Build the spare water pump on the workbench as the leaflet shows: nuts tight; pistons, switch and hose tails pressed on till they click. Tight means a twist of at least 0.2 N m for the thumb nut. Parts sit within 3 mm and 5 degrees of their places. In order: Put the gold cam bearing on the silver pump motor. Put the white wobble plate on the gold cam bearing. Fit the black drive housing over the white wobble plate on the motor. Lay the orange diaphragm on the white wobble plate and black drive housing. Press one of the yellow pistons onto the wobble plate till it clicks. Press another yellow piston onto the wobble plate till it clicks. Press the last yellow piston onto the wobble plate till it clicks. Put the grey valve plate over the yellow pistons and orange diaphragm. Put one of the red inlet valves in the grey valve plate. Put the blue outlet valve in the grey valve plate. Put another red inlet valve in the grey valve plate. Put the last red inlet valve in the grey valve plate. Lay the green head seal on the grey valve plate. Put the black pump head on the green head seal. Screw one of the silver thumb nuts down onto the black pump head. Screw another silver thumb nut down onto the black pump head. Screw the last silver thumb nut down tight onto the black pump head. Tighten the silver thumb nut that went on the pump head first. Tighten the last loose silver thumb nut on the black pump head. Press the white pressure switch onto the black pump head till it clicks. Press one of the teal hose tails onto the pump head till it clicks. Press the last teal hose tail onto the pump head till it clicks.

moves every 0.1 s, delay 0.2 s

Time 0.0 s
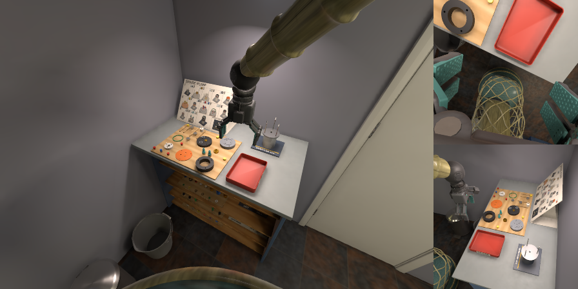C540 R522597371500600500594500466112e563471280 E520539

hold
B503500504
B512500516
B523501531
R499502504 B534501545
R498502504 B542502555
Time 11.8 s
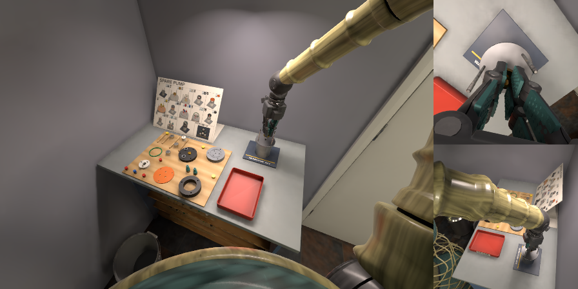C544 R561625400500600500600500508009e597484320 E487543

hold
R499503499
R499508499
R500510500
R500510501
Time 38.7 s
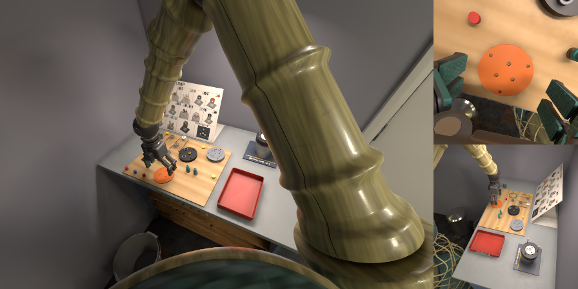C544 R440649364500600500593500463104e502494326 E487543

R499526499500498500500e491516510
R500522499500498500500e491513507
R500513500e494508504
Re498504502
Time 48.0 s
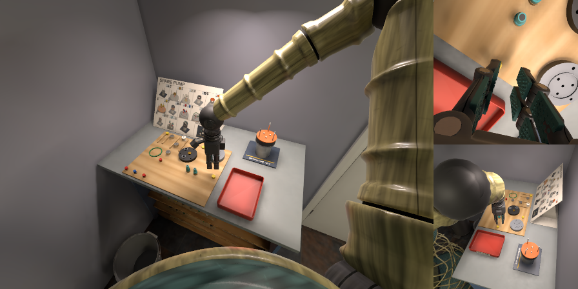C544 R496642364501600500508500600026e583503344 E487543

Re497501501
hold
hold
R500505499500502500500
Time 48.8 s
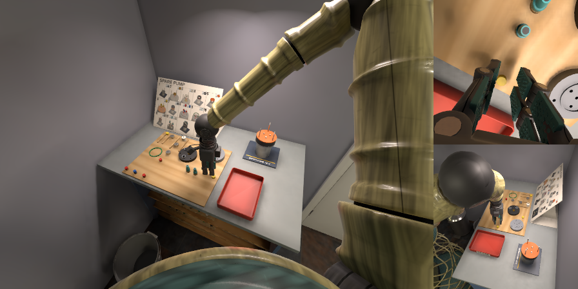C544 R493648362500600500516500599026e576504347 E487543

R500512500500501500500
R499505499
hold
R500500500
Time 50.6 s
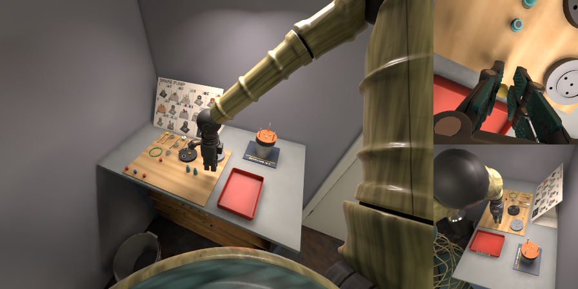C544 R496640363500600501524499597016e582500343 E487543

R545466527500526499500e538489471
R545466526500529499500e533489471
R545467526500530499500e528490472
R547468528500530499500e524491473
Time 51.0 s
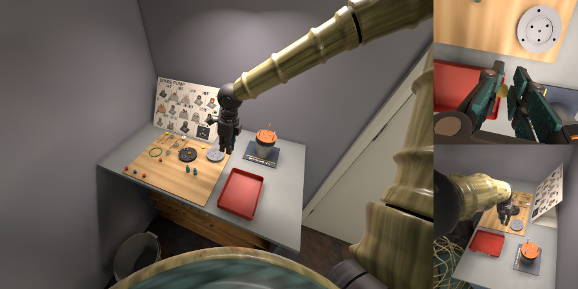C544 R514624374499600500554500584016e602496330 E487543

R548474529500531499500e520493477
R550481530500532499500e516495481
R553490532500530499500e513499487
R553498532500527499500e511502493
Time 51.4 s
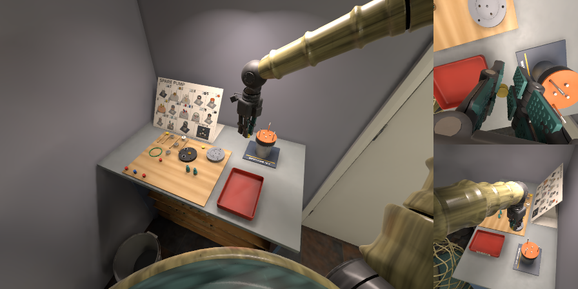C544 R534611386499600500585501553016e614492319 E487543

R551503531500523499500e510505497
R545506527500517499500e509507501
R531514518500511499500e505508505
R517521510500506498500e500508509
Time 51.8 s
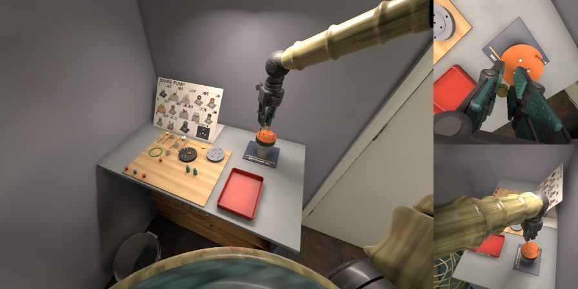C544 R556609399499600500599501515016e620493315 E487543

R507519505
R501512501
R499506499501500500500
hold
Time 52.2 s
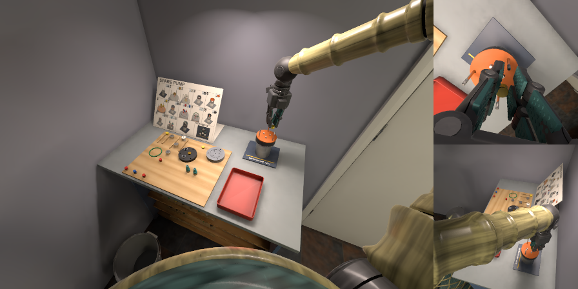C544 R565615405501600499600499505016e621497317 E487543

hold
hold
R500504500
R500508500
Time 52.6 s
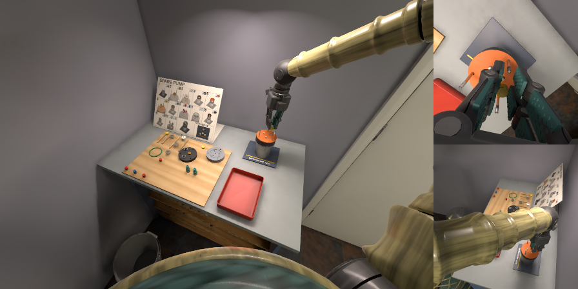C544 R565617405501600500600499505016e621497318 E487543

R499513500
R499515500
R499514500
R499510500
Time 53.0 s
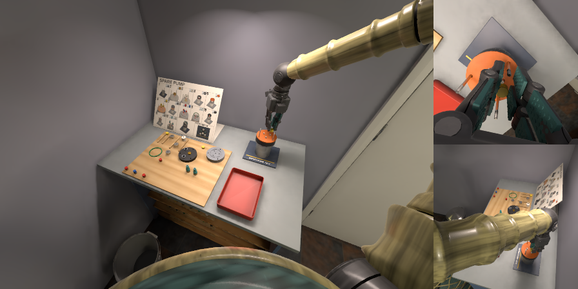C544 R565620405500600500600500505016e620498320 E487543

R500508499
R500508499e502505503
R500507499
R499507500
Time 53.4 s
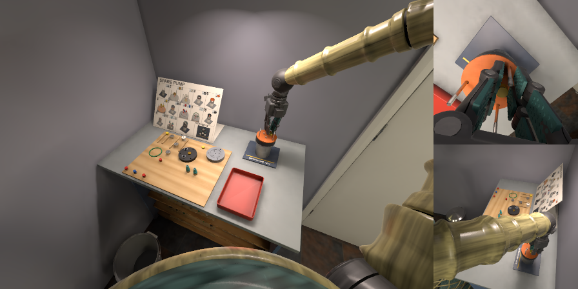C544 R565626405500600500600500505016e619499322 E487543

hold
hold
hold
R500504499
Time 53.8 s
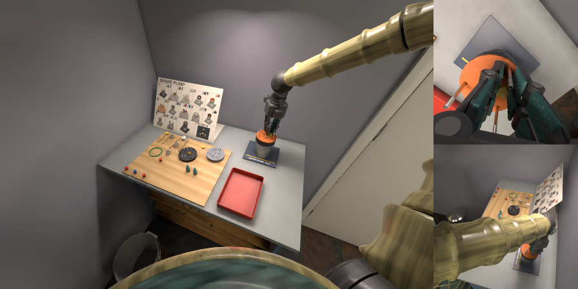C544 R565626405501600500600499505016e620500323 E487543

R500503500
R500501500
R499500500
hold
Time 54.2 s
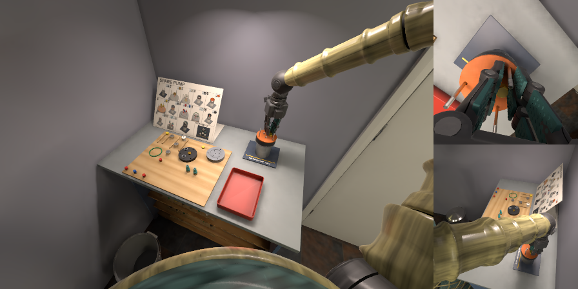C544 R565626405501600500600499505016e620500323 E487543

hold
R500500499500500500510
R500500499500500500506
hold
hold
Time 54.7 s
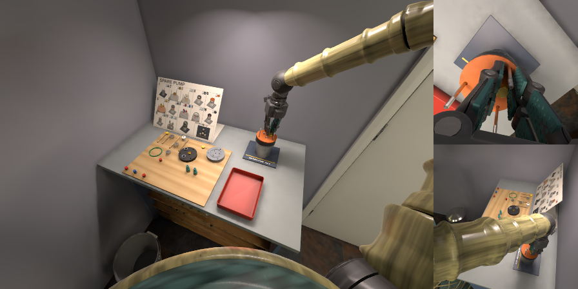C544 R565626405501600500600499505020e620500322 E487543

R499498500
R499493500
R499485500
R499472499e505492488
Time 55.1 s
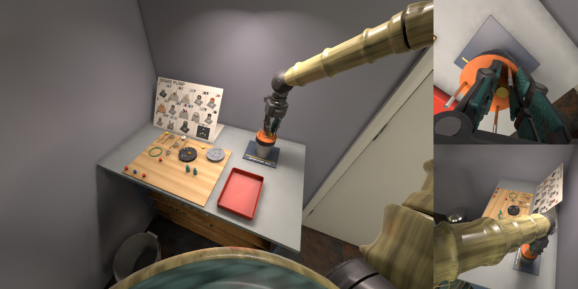C544 R565626405500600500600500505022e620500322 E487543

R495462500e504490486
R476467502500495500500
R454479504500490500504
R440492505500485500500e469496521
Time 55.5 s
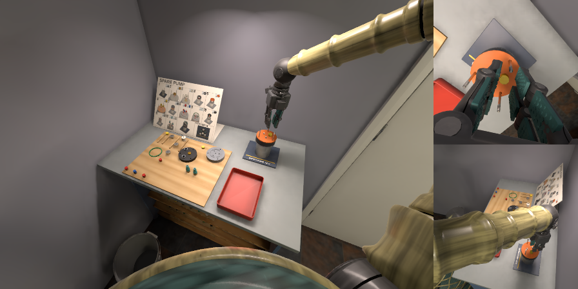C544 R563614405500600500600500506022e621497318 E487543

R437500505500481500500e468502526
R442509505500479500500e468507529
R445517505500479500500e469512530
R447524505500479501500
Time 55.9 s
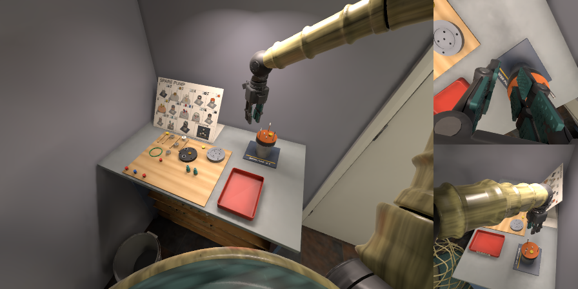C544 R539611407501600500596499529026e609495325 E487543

R449528505500479501500
R451530504500479501500
R450531503500478501500e468522530
R450531504500479501500e468524529
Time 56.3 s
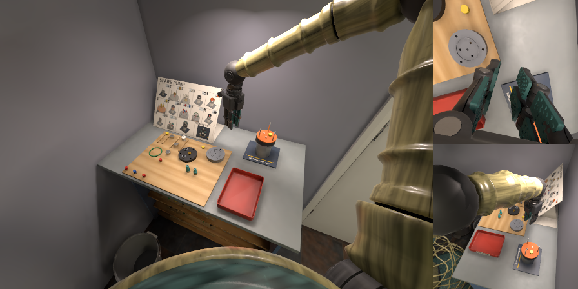C544 R516621409501600500582499558026e594500338 E487543

R451531505501480501500e466524526
R454530505501483501500e465524523
R456528503500485500500e466524521
R463523503501489500500
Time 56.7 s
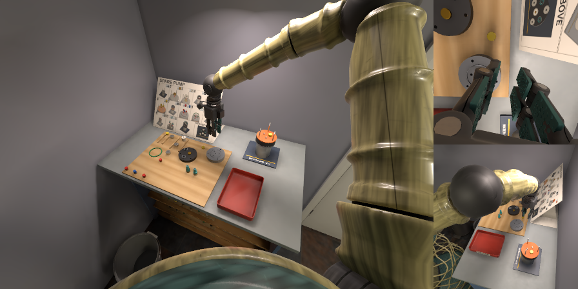C544 R495634411501600500561500580026e579510350 E487543

R471519503501492501500
R481512502
R489507501500498501500
R495503500
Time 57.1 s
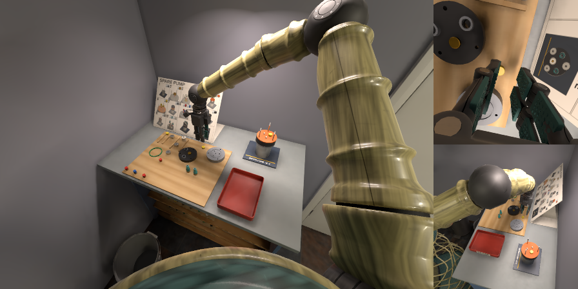C544 R481644412501600500548500588026e566518358 E487543

hold
hold
R500500500
hold
hold
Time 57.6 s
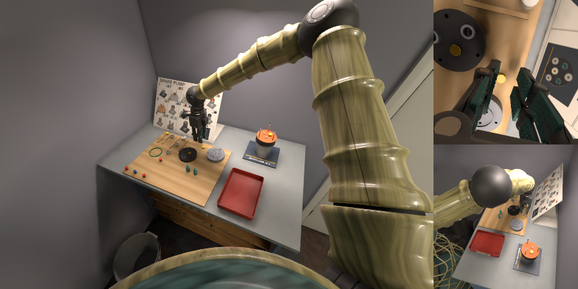C544 R479645412500600500547500588026e563520359 E487543

hold
R501500500
hold
R500500500
hold
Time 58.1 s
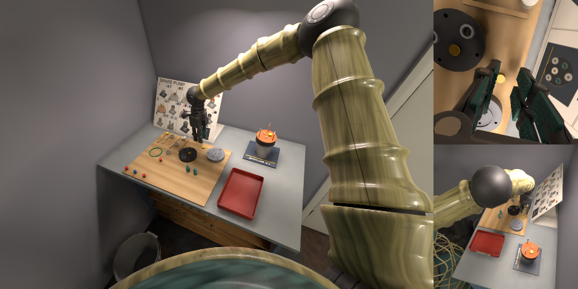C544 R479645413500600500547500588026e563520359 E487543

hold
R499505499
R499512498
R499520497
R499524497e496512506
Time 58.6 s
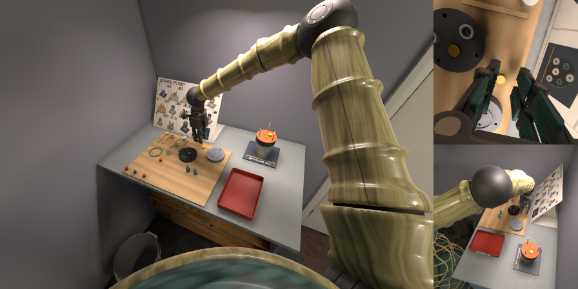C544 R479647412500600500547500588026e563520359 E487543

R500520498e497510505
R501512499e498506503
R500505499e499502501
Re500502501
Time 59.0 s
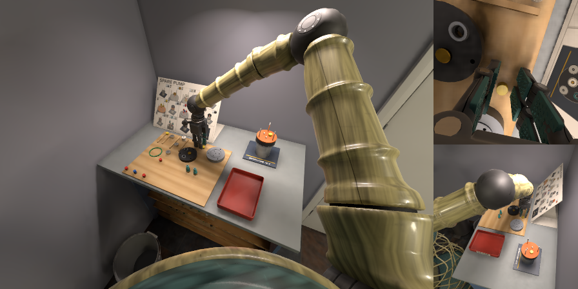C544 R479655411500600499547500588026e561525361 E487543

hold
R500500500500500500482
hold
hold
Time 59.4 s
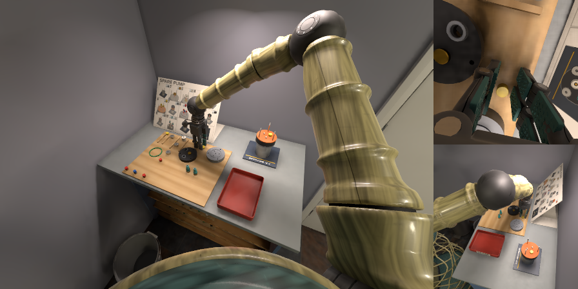C544 R478656411500600500547500588026e560525362 E487543

hold
hold
hold
R500494500
R500486500
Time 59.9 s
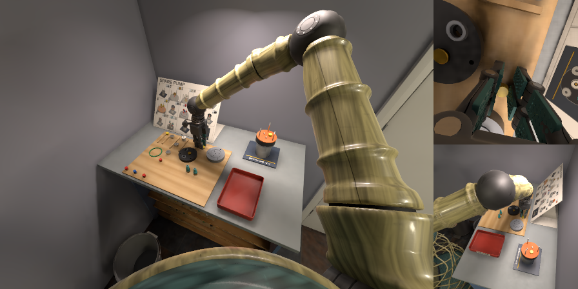C544 R479656411500600500547500588016e560525362 E487543

R500474499
R504464498500499500500e512482490
R517459496500498500500e526479486
R532459494500497500500e538477482
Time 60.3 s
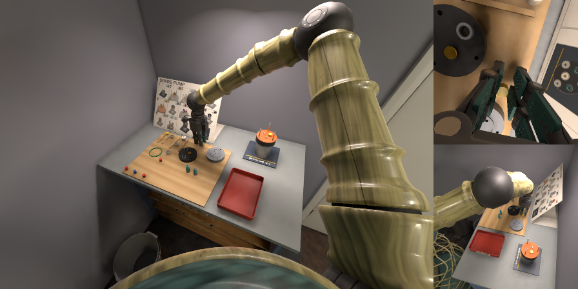C544 R479648411500600500547500588016e562522360 E487543

R544463492500496500500e546479480
R549467491499494499500e549483479
R550470490499493499500e550487477
R550471490499493499500e550489475
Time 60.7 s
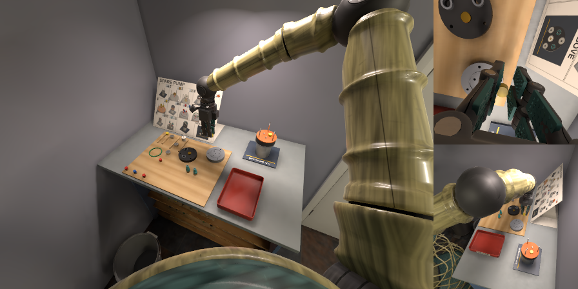C544 R493632408500600501542500591016e577512352 E487543

R550471490499493499500e550491474
R551470490499492499500e551494472
R552472490500492499500e550497471
R553476490500493499500
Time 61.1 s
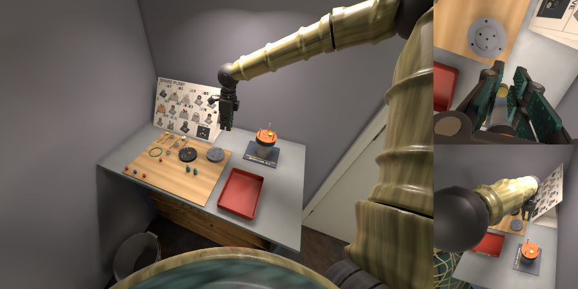C544 R515619404500600500532500595016e599507342 E487543

R555482489499493499500
R556489489499493499500e548511470
R552498490499494500500e544516474
R547506492499496499500e537517479
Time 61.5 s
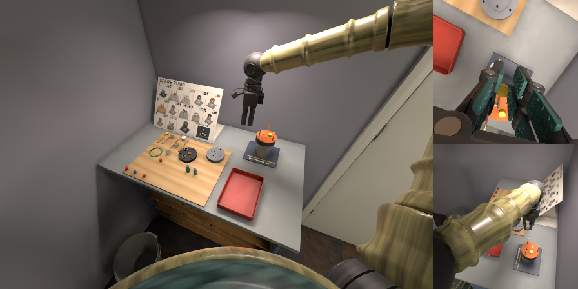C544 R538609400500600501522499598016e621507328 E487543

R530515495500498499500
R514521497500499499500
R504519499
R501513499
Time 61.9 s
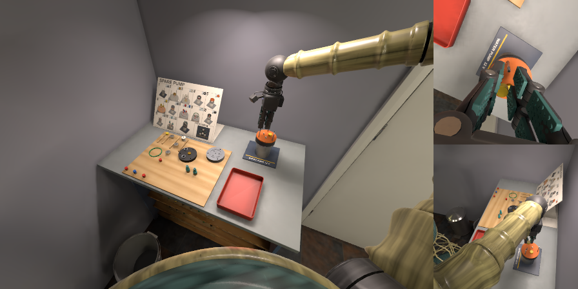C544 R554613397499600500517500599016e636514319 E487543

hold
R500501499
hold
hold
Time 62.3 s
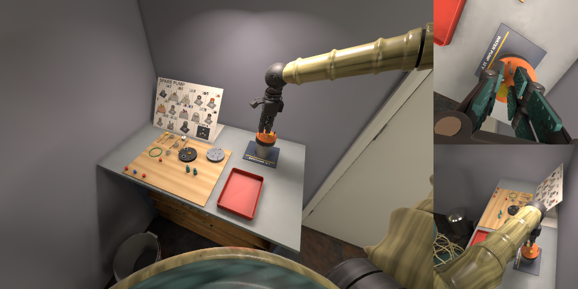C544 R555618397500600500516500599016e637515320 E487543

hold
hold
hold
R499499500
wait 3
R499504499
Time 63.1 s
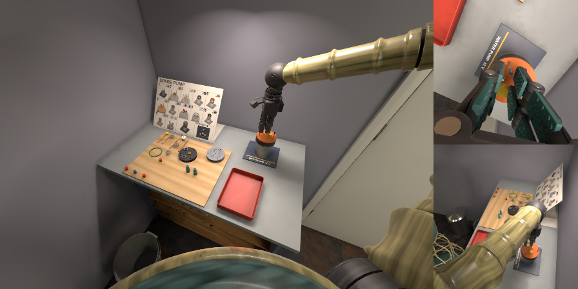C544 R555618397500600500516500599016e637515320 E487543

R499509499
R499513500
R499515500
R499513500
R499510500e500505504
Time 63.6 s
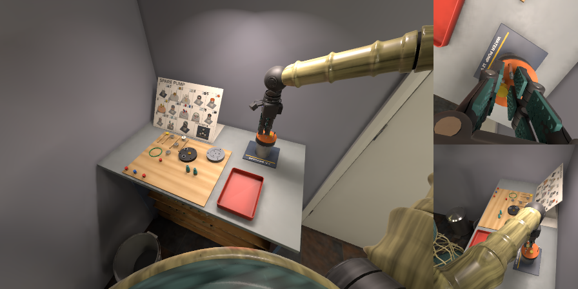C544 R555621397500600500516500599016e636516321 E487543

R500508500e501505503
R500509499e500504503
R500510500e500504503
R500508501e500503502
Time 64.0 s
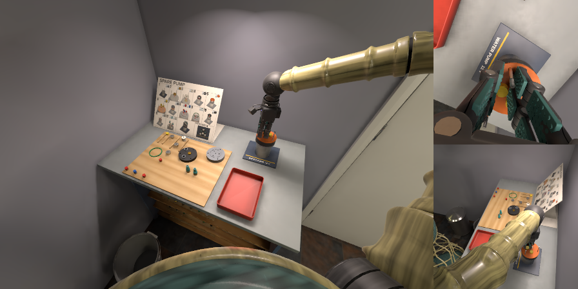C544 R555625397501600500516500599016e636518324 E487543

Re500504502
hold
hold
R500506501
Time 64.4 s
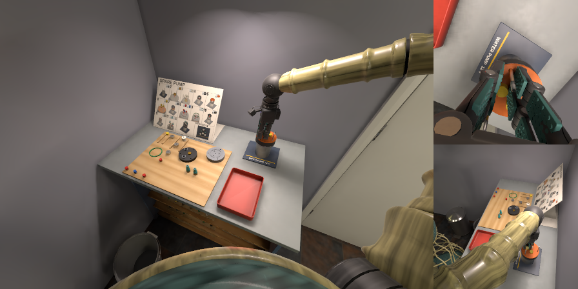C544 R555626397501600500516500599016e635518324 E487543

R500504501
R500502501
R500500500
hold
hold
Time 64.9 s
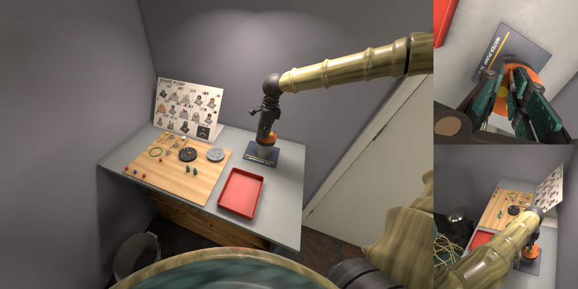C544 R555626397501600500516500599016e635518324 E487543

hold
R499500500500500500510
R499500500500500500505
hold
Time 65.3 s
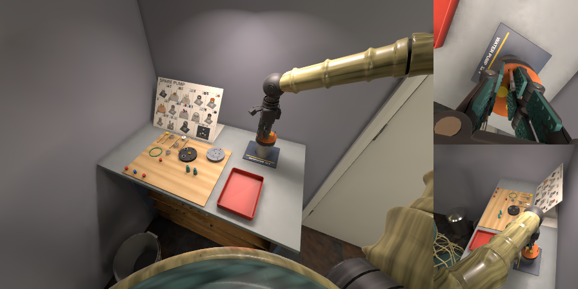C544 R555626397500600500516500599016e636518323 E487543

hold
R500498500
R500493500
R499486500
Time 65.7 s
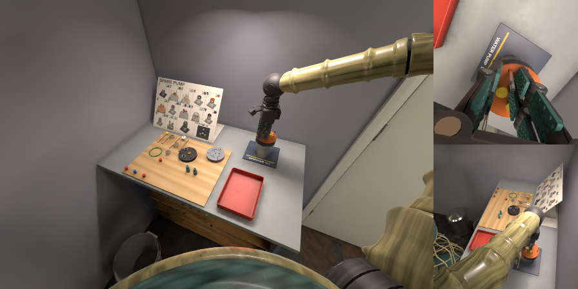C544 R555626397500600500516500599022e636518323 E487543

R499473499e503493492
R496463500e501490491
R477467507e483485505
R456480514500500500505e463483521
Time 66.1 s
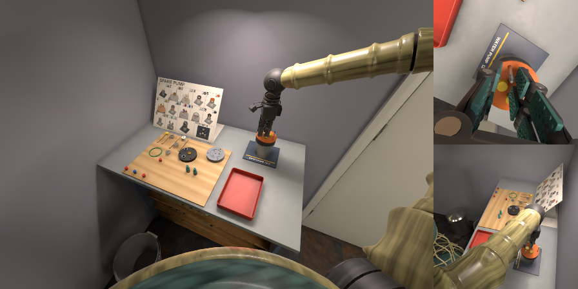C544 R555620397500600500516500599022e637516321 E487543

R443493519e452485531
R442502519e450491533
R445508517500500500500e451497533
R448513517e452501531
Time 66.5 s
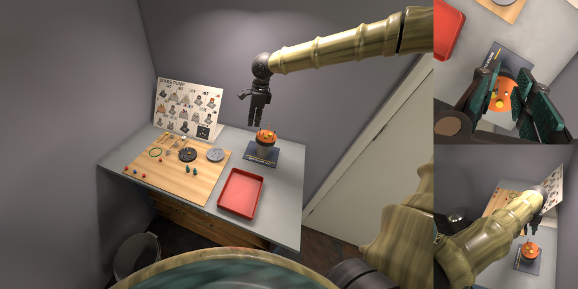C544 R539611402500600500516500599027e624509327 E487543

R448516518e453504529
R446517518e452507528
R447516517e453509526
R448516516e453511524
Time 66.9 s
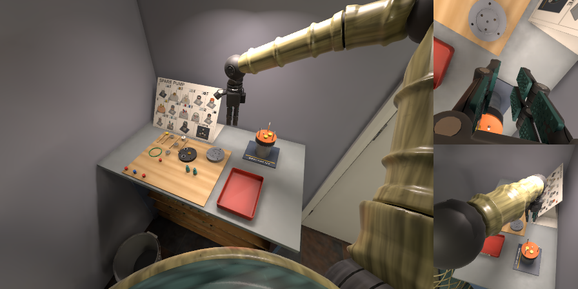C544 R516615410501600499516501599027e602509341 E487543

R448517517e452513523
R448517518e452515521
R448516518e452517519
R447517517e451519517
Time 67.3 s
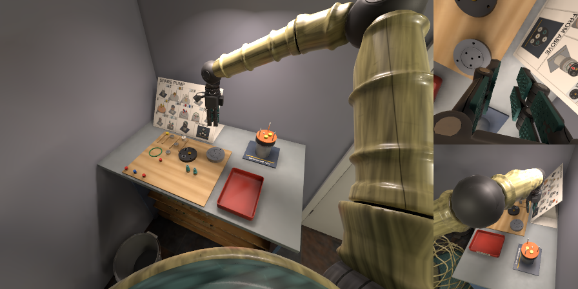C544 R494622417501600499516501599027e581514352 E487543

R448517517e452521515
R447517517e451524514
R448516518e451526512
R448517518e450528510
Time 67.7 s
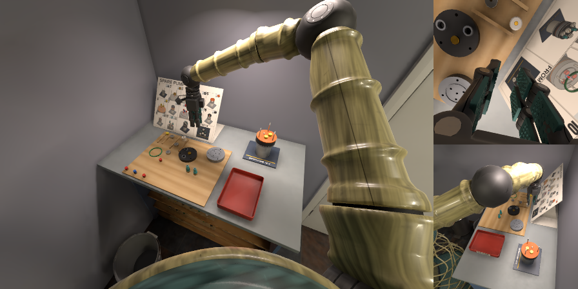C544 R471630424501600499516501599027e559522360 E487543

R448517518e449530507
R448517517e449533505
R451516517
R454515516
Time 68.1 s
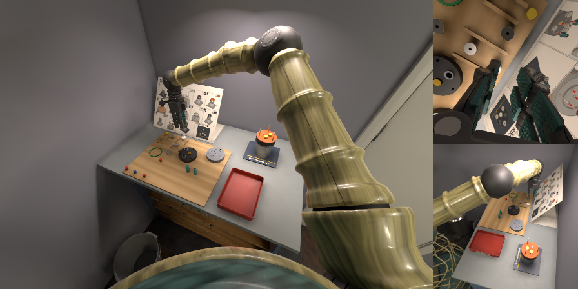C544 R448637432501600499516501599027e537534364 E487543

R461512513
R470509510
R480506508
R489504505
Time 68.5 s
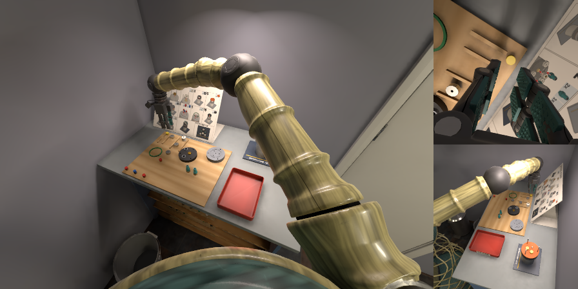C544 R429643438501600499516501599027e516549364 E487543

R495502503
hold
hold
hold
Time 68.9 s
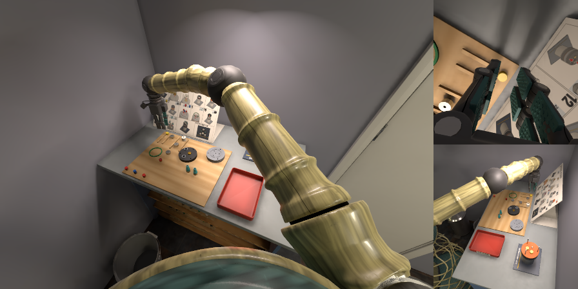C544 R423645440501600499516500599027e509555363 E487543

hold
hold
R501500501
hold
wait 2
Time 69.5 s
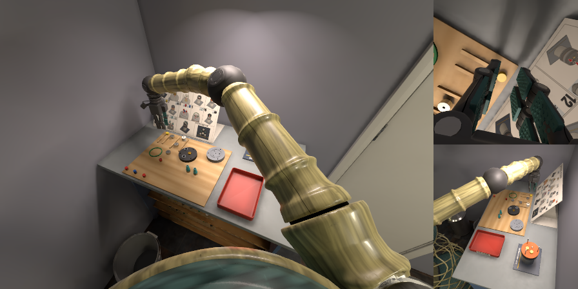C544 R423645441500600500516500599027e509555363 E487543

R499505498500497500500
R499512497500495500500
R499519497500493500500
R499522497500492500500
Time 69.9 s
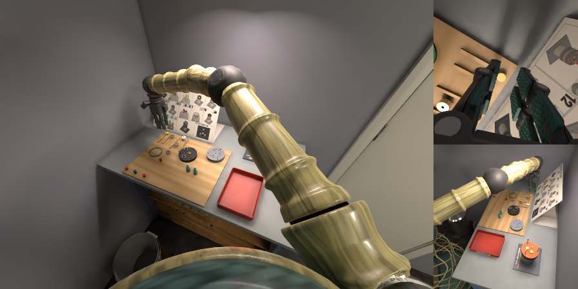C544 R423646441500600500515500599027e509555363 E487543

R499520497e501513503
R500513499
R500505500
R500501500
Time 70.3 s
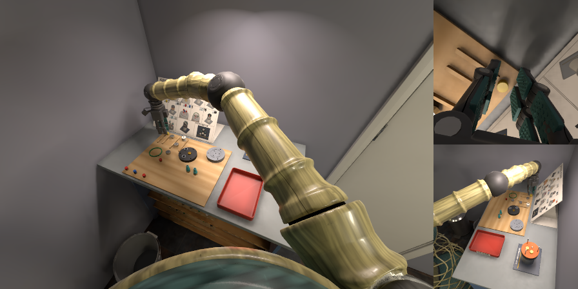C544 R422655439500600500505500600027e509560364 E487543

R500500499500500500482
hold
hold
R500500500
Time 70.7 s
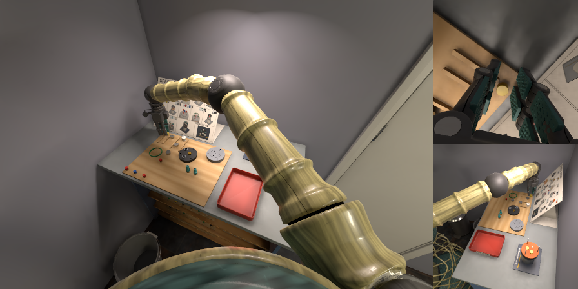C544 R422656439500600500505500600022e509561364 E487543

hold
hold
R500494500
R500486500
R501473499
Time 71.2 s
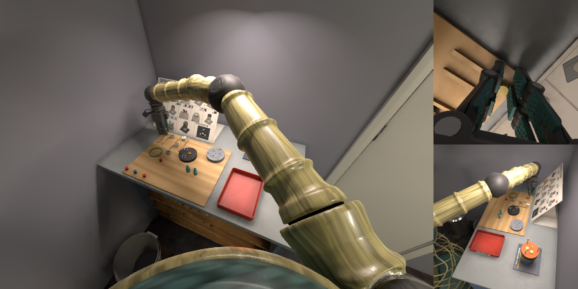C544 R422656439500600500506500600016e509561364 E487543

R506463498
R523461495500503500500
R540466490500508500500e547458503
R552474488499511500500e555458501
